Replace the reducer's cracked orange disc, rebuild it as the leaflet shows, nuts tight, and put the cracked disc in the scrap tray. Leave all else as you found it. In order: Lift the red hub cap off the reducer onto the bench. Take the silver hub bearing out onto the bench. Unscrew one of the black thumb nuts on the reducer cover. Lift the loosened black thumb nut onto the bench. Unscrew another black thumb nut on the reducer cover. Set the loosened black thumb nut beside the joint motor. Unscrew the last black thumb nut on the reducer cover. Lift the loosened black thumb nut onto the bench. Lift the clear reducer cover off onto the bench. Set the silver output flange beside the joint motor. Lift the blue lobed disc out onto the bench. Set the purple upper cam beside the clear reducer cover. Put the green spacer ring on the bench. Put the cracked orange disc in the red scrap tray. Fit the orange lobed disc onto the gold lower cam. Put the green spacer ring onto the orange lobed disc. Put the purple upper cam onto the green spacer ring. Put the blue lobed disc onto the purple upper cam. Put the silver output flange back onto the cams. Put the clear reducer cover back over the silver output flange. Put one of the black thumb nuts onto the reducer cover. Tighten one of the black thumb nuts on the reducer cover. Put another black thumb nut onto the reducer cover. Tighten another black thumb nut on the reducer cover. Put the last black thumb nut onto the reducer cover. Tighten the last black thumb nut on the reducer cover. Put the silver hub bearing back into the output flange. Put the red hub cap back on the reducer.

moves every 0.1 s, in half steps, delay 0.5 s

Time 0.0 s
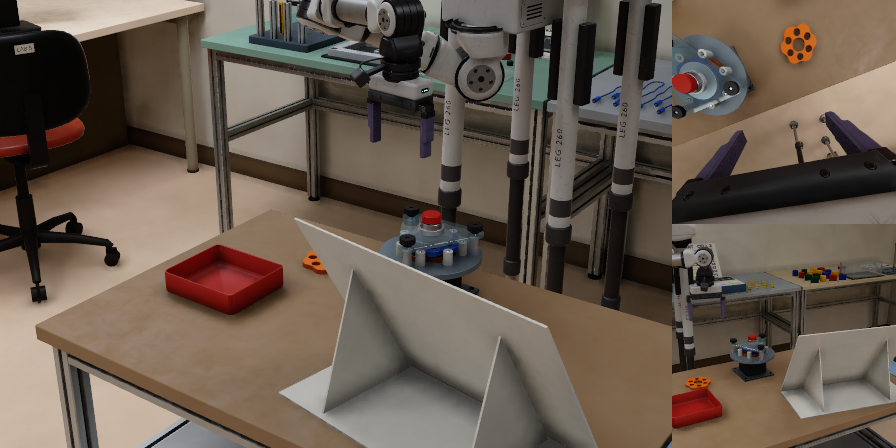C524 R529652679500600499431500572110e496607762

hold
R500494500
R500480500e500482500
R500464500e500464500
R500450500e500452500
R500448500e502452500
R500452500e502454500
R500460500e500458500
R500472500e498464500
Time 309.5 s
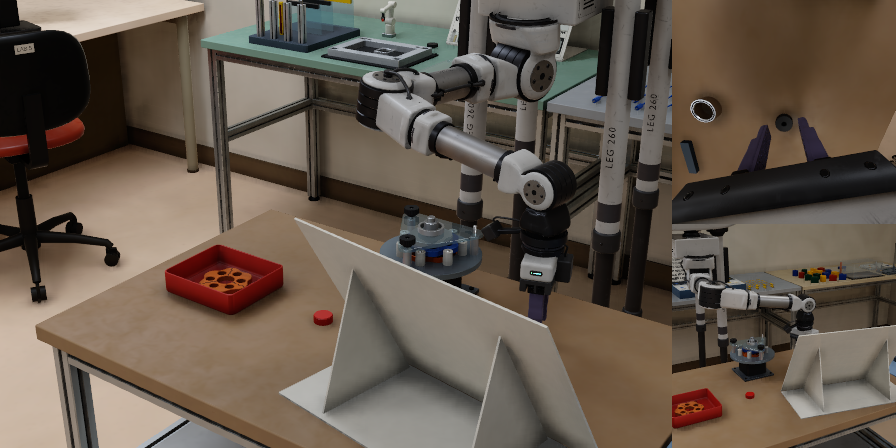C524 R579698598499600499533501594039e523627668

R500526500
R501520502
R501512502
hold
hold
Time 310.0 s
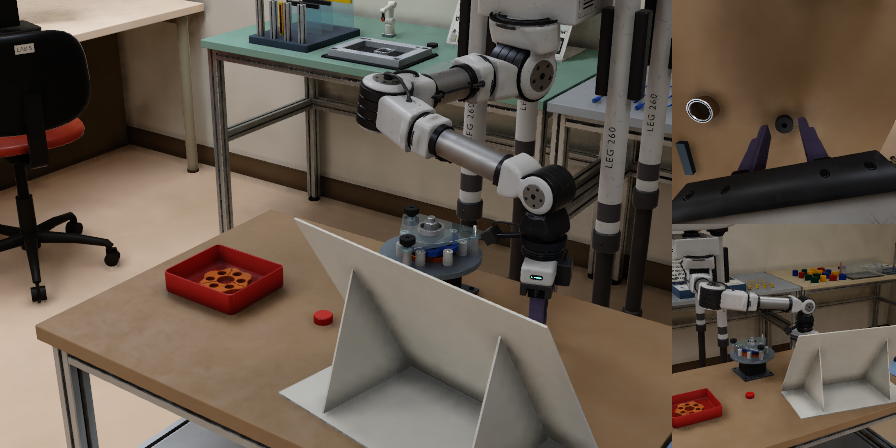C524 R579700598500600499533501595039e523628668

R500500500500500500461
hold
hold
hold
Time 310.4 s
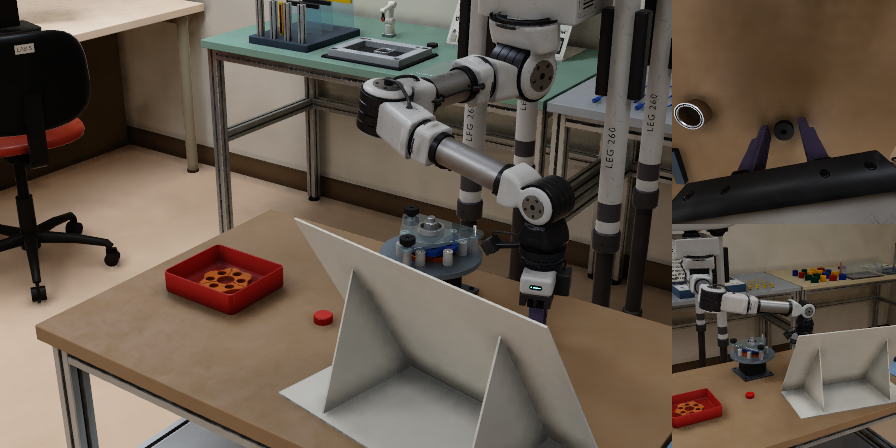C524 R579704598500600499533501595039e523630667

hold
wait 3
R500474500500484500500
R500446500498464501500
R498416504498440501500
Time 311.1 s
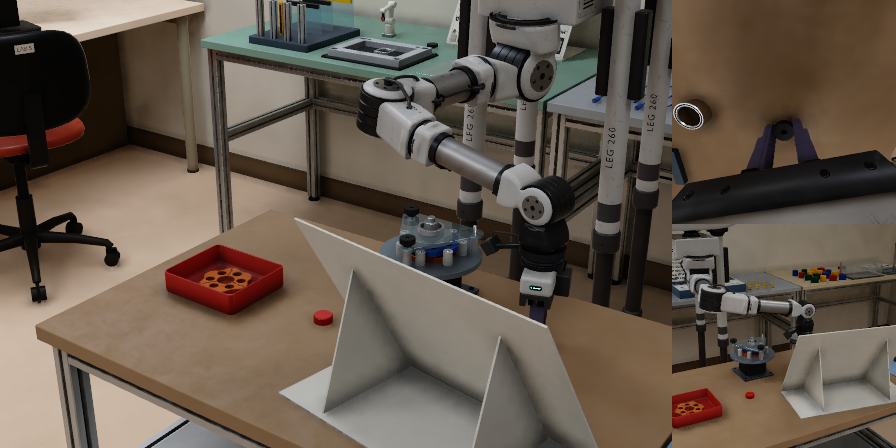C524 R579704598500600499533501595024e523630667

R492402510500422500500e493458512
R484402526503406501500e482464527
R475412541503396501500
R467428559501390502500
R461442570500388500500
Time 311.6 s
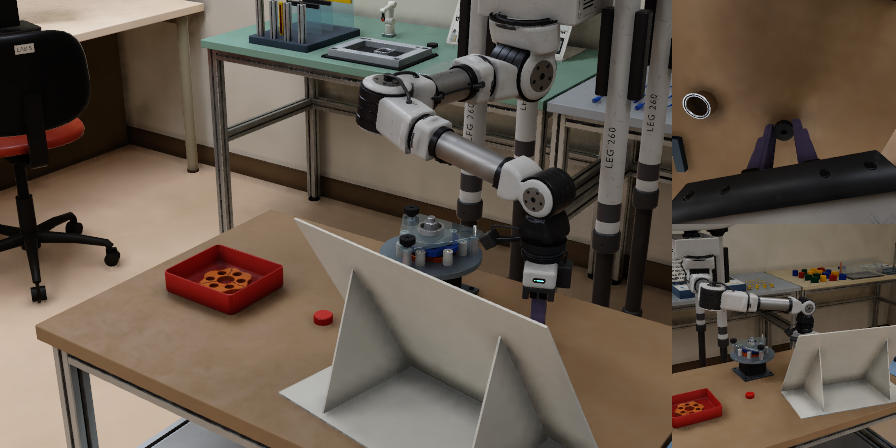C524 R579699598500600499522501598024e523627668

R454456582502388499500
R448462587503388501500
R447466589501390502500
R451468587501396502500
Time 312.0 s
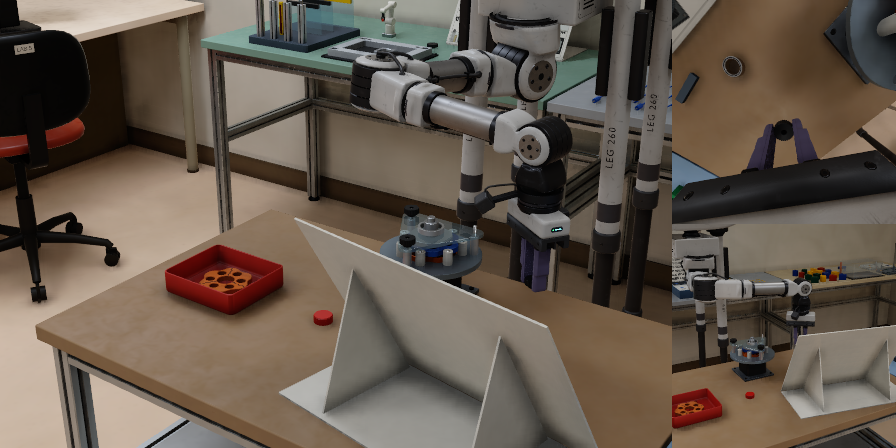C524 R576680603500600499460501592024e520619673

R460482573503414501500
R470498555503436501500
R483516529502466499500
R492526510
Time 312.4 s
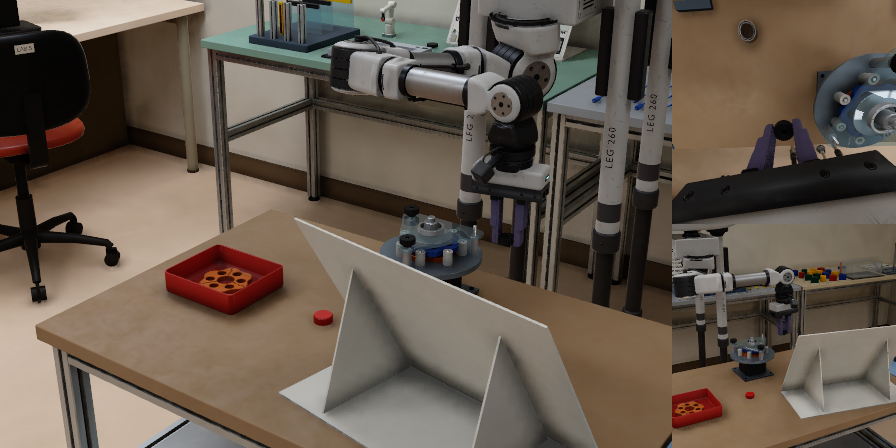C524 R567669619500600499407500536024e510617689

R500522500500498500500
R500510500
hold
hold
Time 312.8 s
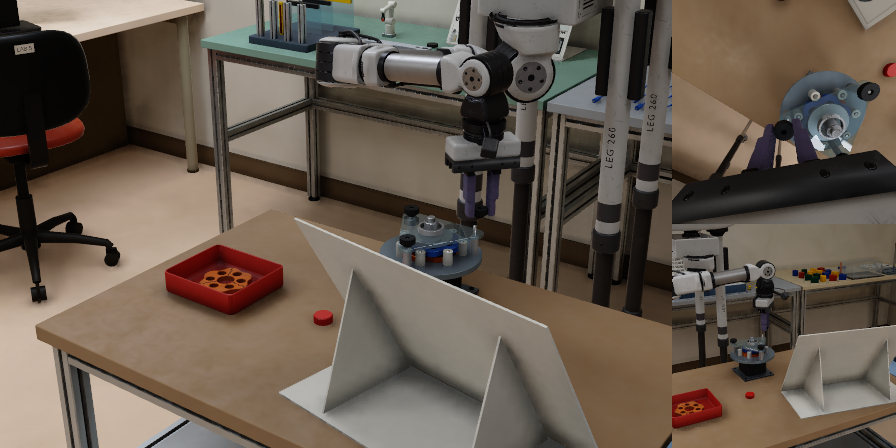C524 R559665633500600499403499476024e505619704

hold
R502502499
R501504497
R501506497
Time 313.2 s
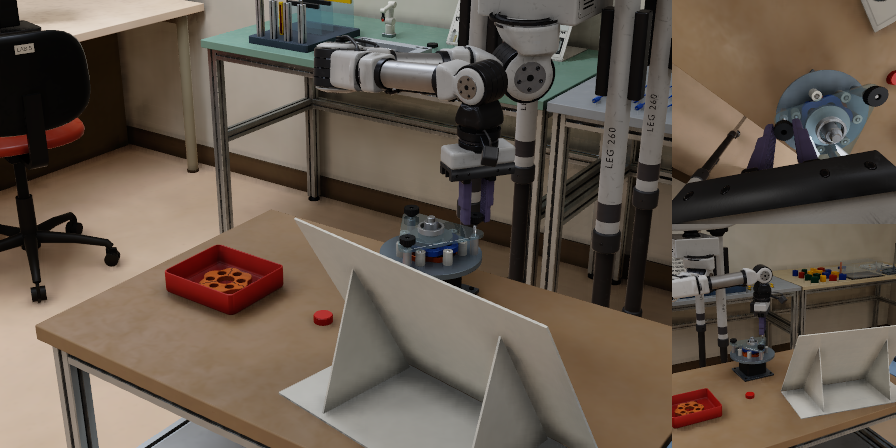C524 R558669635500600499405499470024e504622706

R500510500
R501512502
R500512500
R500512500
R500512500
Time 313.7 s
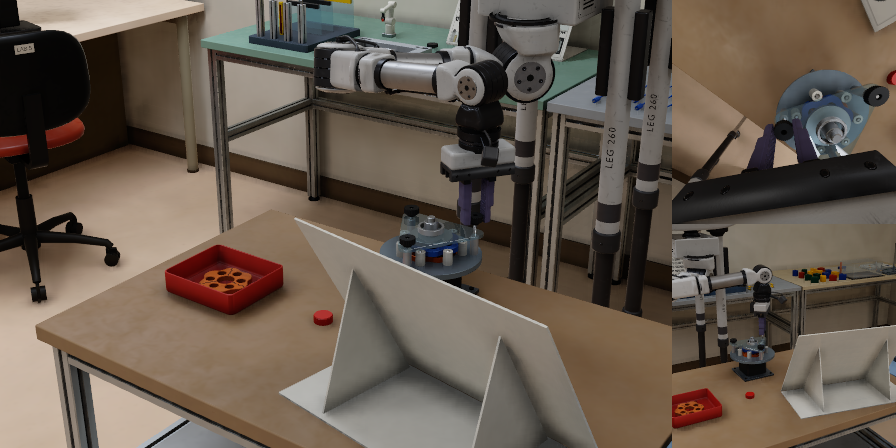C524 R558669635500600499404499470024e504622706

R500512500
R500516500
R500500500
hold
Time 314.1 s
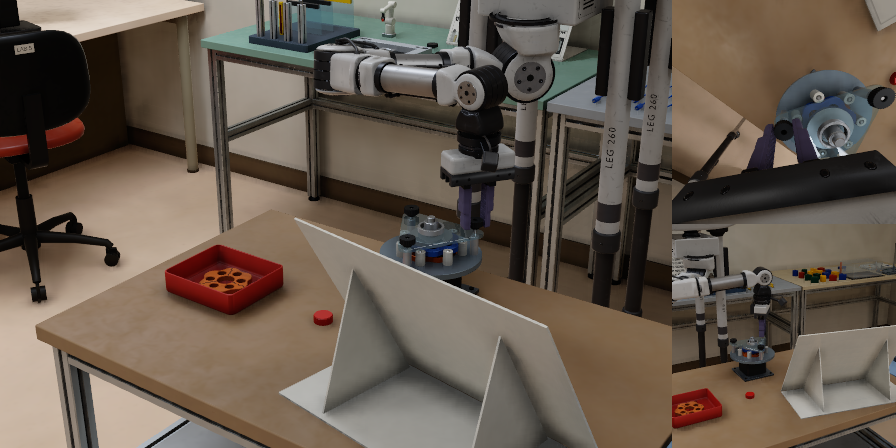C524 R558671635500600499404499470024e504623706

hold
hold
hold
hold
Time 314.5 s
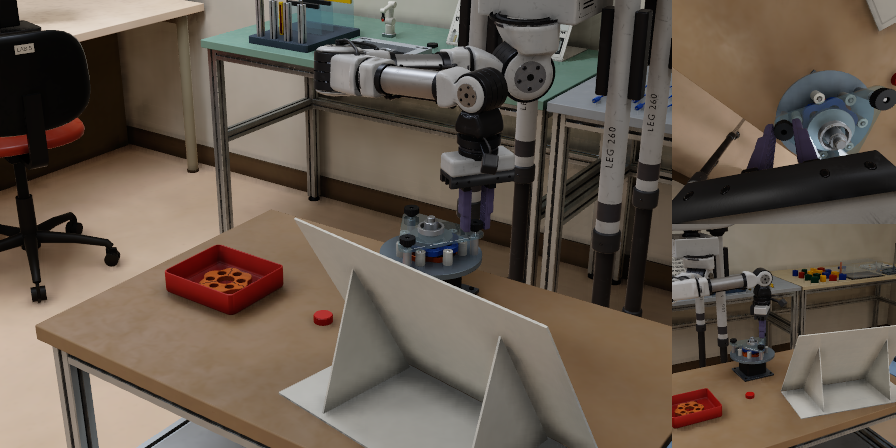C524 R558672635500600499404499470024e504624706

R500500500500550500500
R500502500500600500500
R500502500502626499500
R500502500502628499500
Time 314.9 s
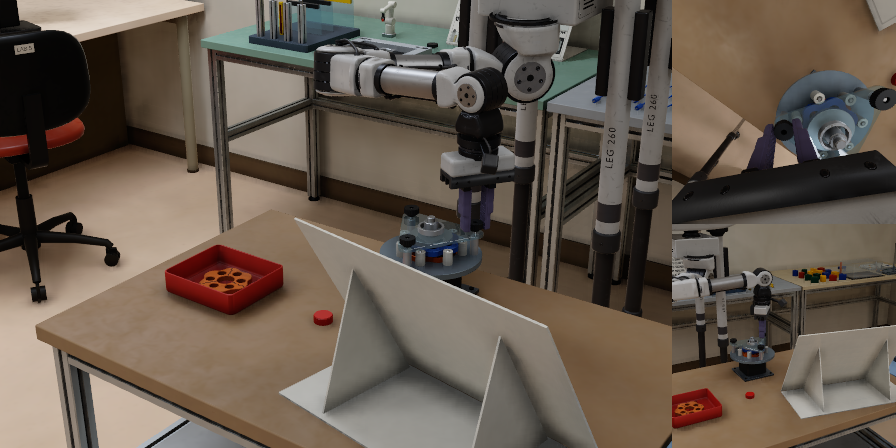C524 R558672635500600499404499470024e504623706

R500502500500628500500
R500502500500628500500
R500502500500628500500
R498502501500628500500
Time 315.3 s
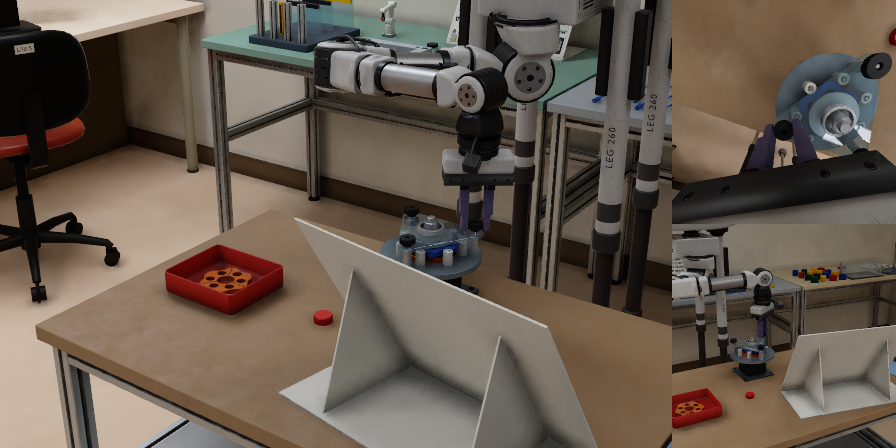C524 R558672635500600499401500514024e504622706

R498502501500626500500e502480506
R498502501500628500500
R498502501500628500500
R498502501500628500500
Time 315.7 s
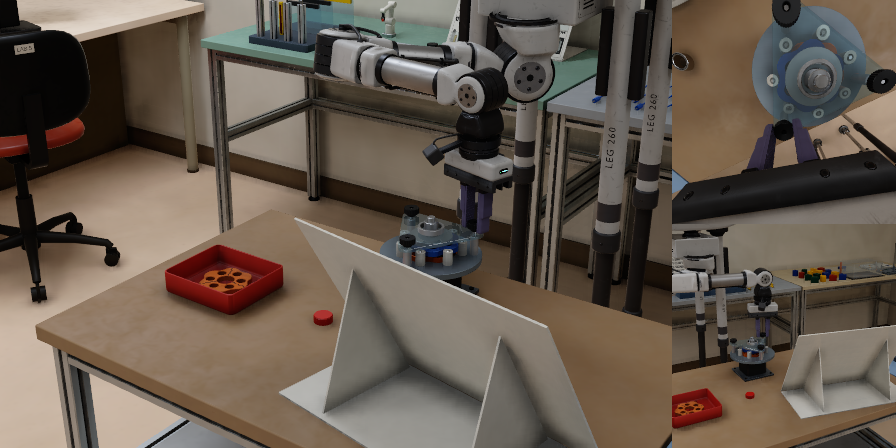C524 R558672634500600499449500586024e504616706

R498502501500628500500
R498502501500628500500
R498502501500628500500
R499502503500628500500e509472503
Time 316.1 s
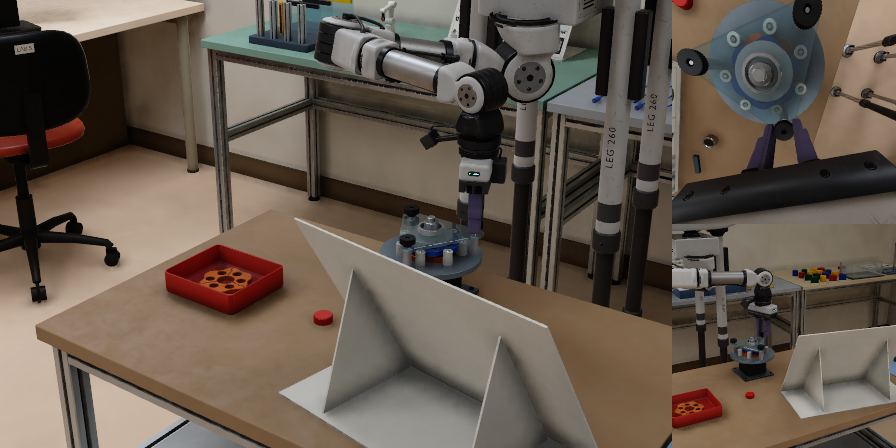C524 R558672634500600499536501593024e505611707

R499502503500628500500e500502500
R499502503502626499500
R499504503502626499500e499504498
R501504502500628500500e497510499
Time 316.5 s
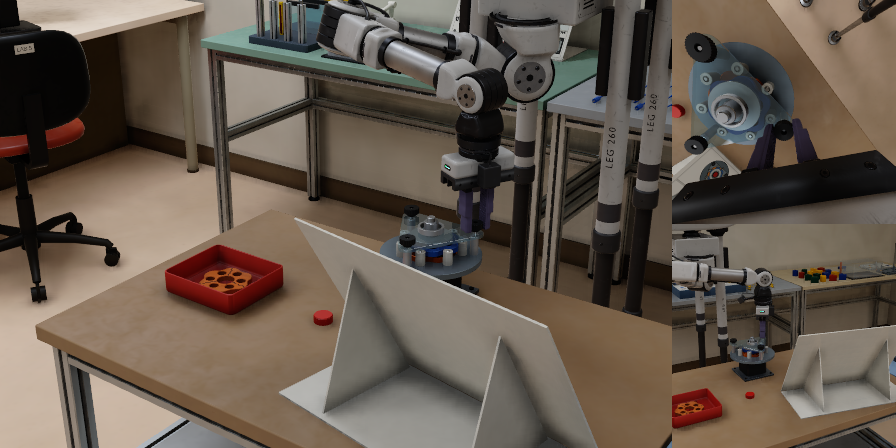C524 R558672634500600499595500530024e507605708

R501504502502628499500
R501504502502628499500e498502501
R501504502500628500500e497506499
R501504502500620500500
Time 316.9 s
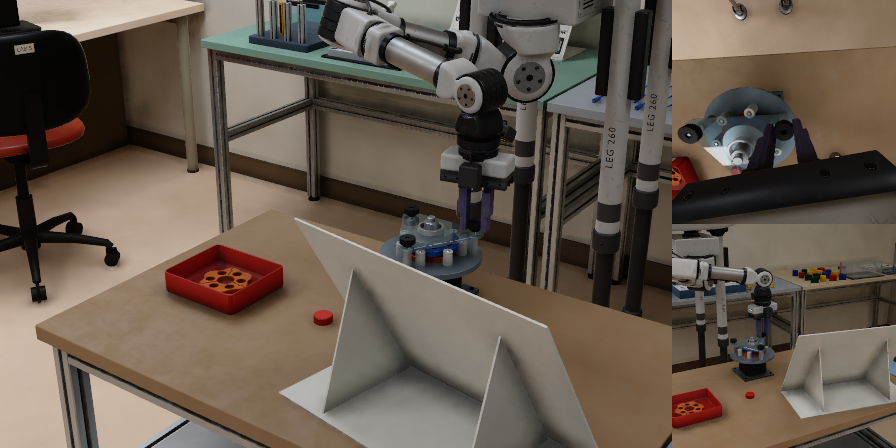C524 R558672634500600499583500445024e508602708

R501504502502578499500
hold
R500504500500504500500
hold
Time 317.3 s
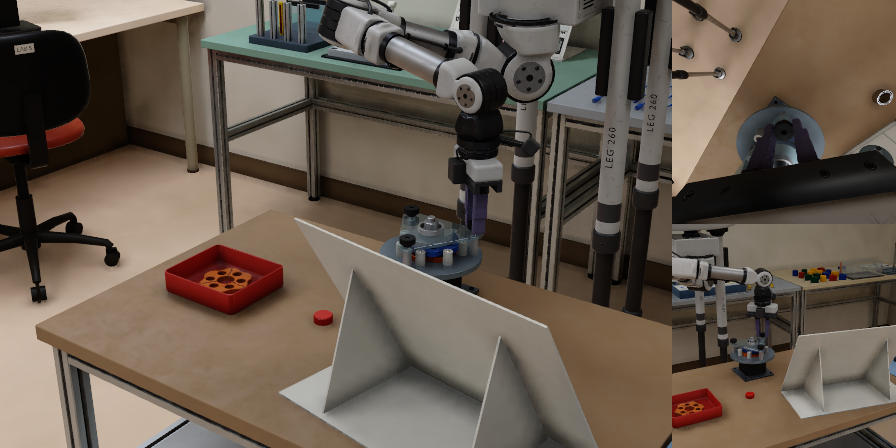C524 R558672634500600499508499400024e508601708

hold
R500500500500500500500
hold
hold
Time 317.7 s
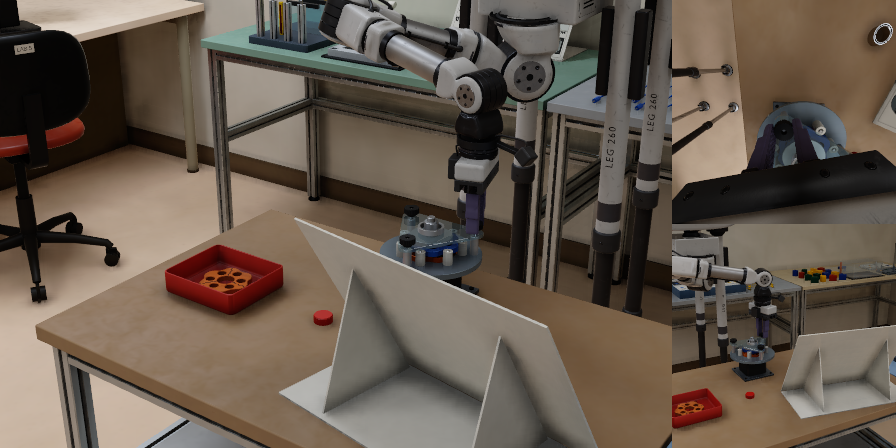C524 R558672634500600499463499407024e508600708

hold
R500500500500500500510
R500500500500500500508
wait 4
R500500500500496500500
R500502500500458500500
R500502500500410500500
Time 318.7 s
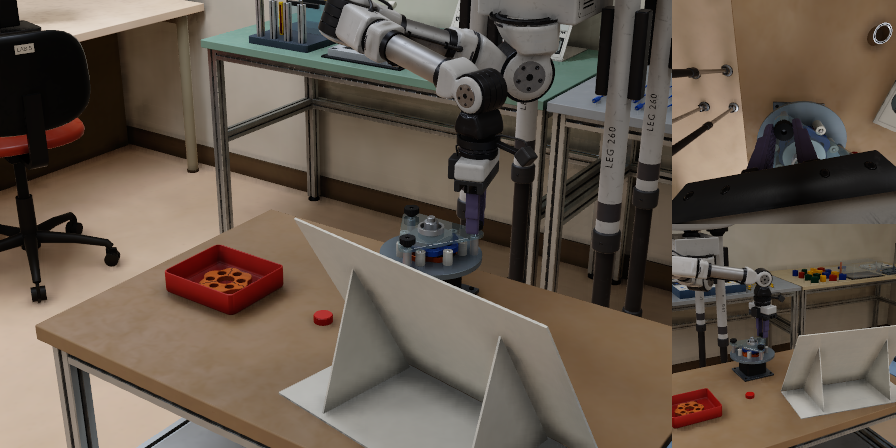C524 R558672634500600499463499407031e508600708

R500502500500380500500
R500502500500374500500
R500500500500372500500
R500500500500372500500
R500500500500372500500
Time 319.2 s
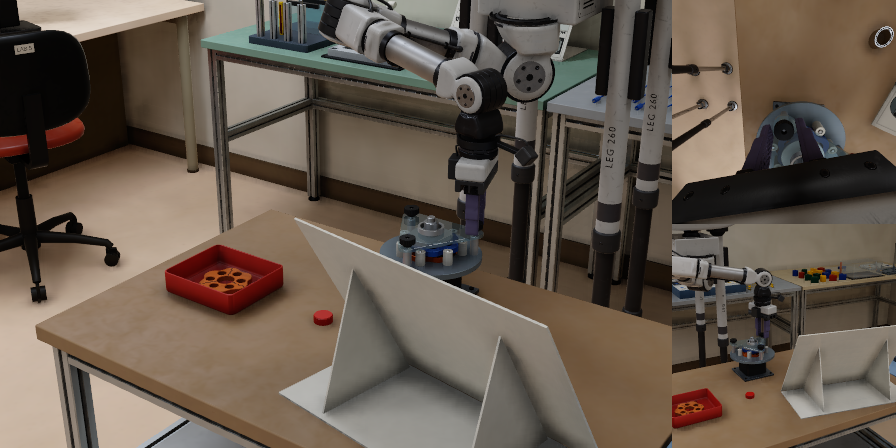C524 R558672634500600499472499404032e508601708

R500500500498374501500e494538495
R500500500498372501500
R500500500500372500500
R500500500500372500500
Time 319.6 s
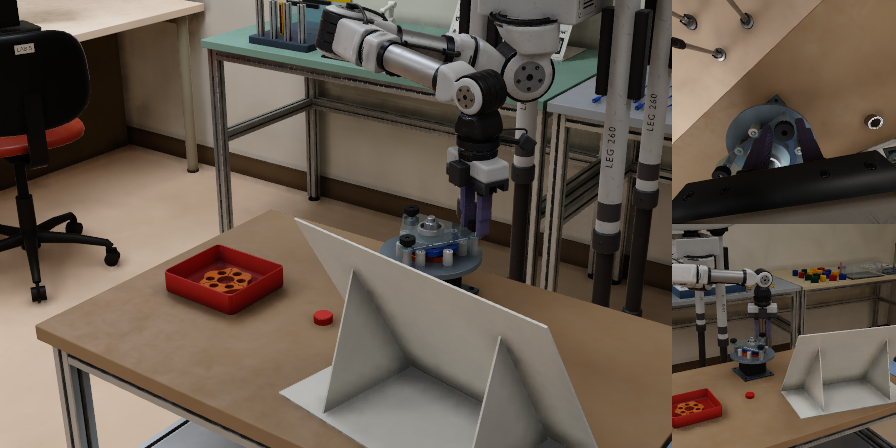C524 R558672634500600500555500417032e506607708

R500500500500374500500
R500500500500372500500
R500500500500372500500
R500500500500372500500
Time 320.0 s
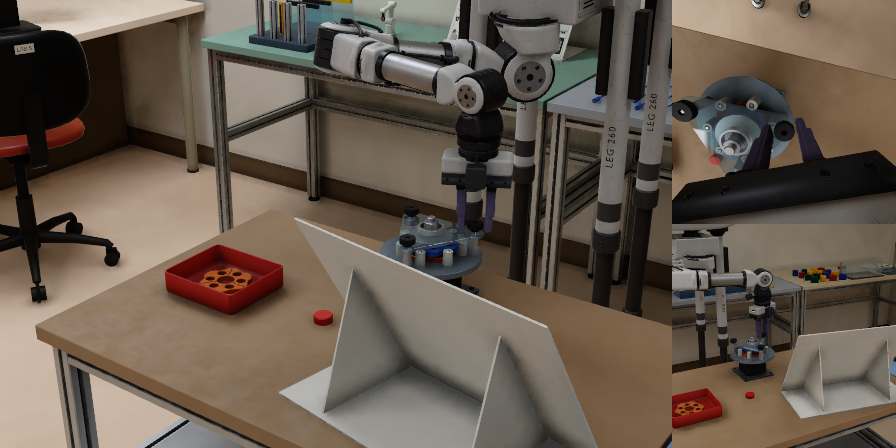C524 R558672634500600499600500491032e505614707

R500500500500374500500
R500500500500372500500
R500500500500372500500
R500500500500372500500
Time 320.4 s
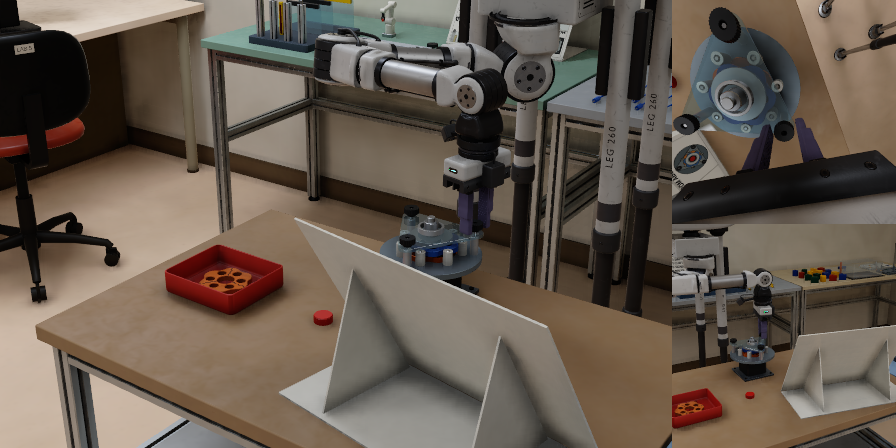C524 R558672634500600499569501572032e504619706

R500500500500374500500
R502500499500372500500
R502500499500372500500
R500500500500372500500e499488503
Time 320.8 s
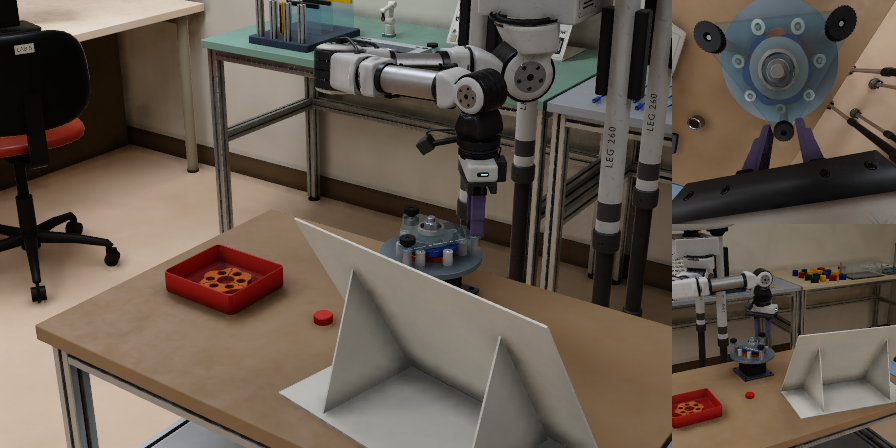C524 R558672634500600499487501599032e504623706

R500500500500376500468
R498500501498414501500
R500500500500460500500
hold
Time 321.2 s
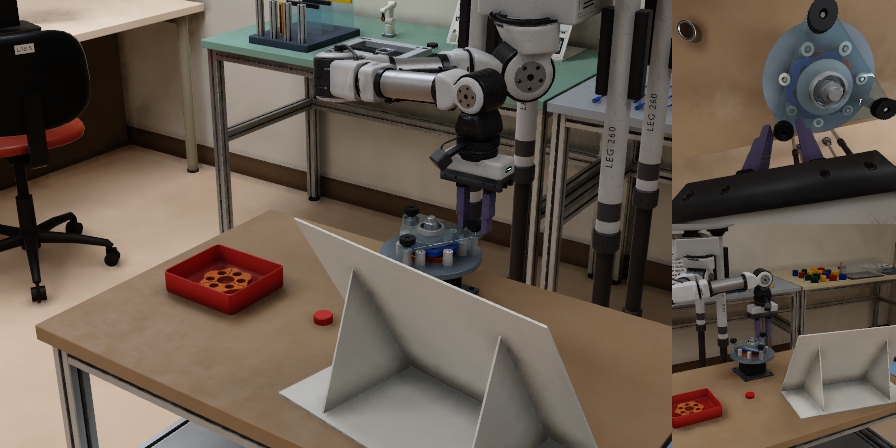C524 R558672634500600499414500552032e504626705

hold
hold
hold
hold
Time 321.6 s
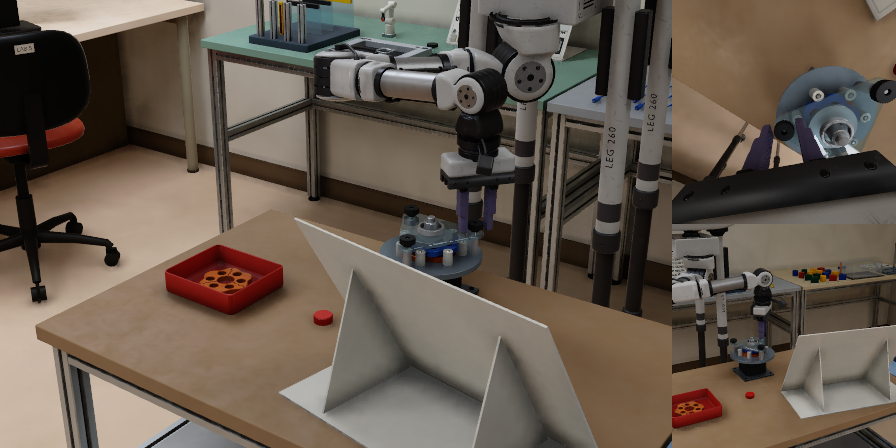C524 R558672634500600499403500474032e504626705

R500500500500550500500
R500500500500600500500
R500500500500626500500
R500500500500628500500
R500500500500628500500
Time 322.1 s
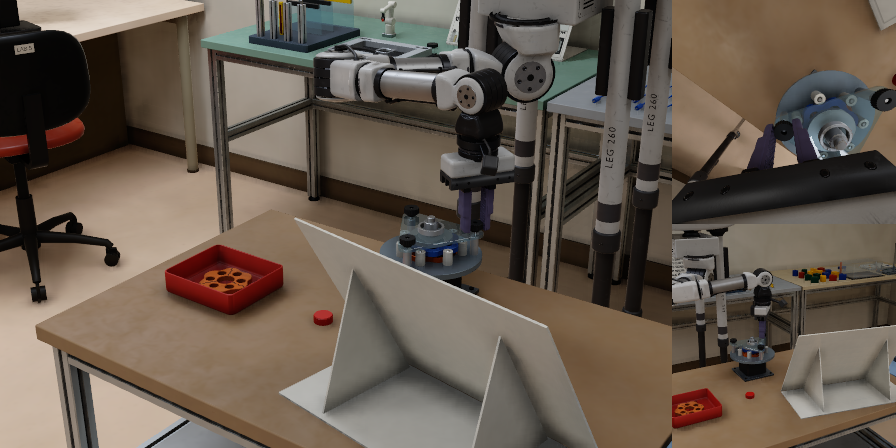C524 R558672634500600499404500470024e504626705

R500500500500628500500
R500500500500628500500
R500500500500628500500
R500500500500628500500
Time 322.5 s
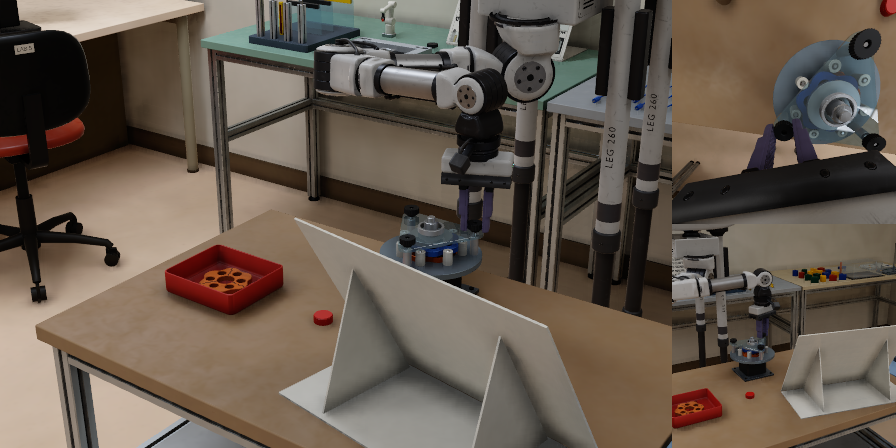C524 R558672634500600499407500536024e504623706

R500500500500628500500
R500500500500628500500
R500500500500628500500
R498500501500626500500e506478501
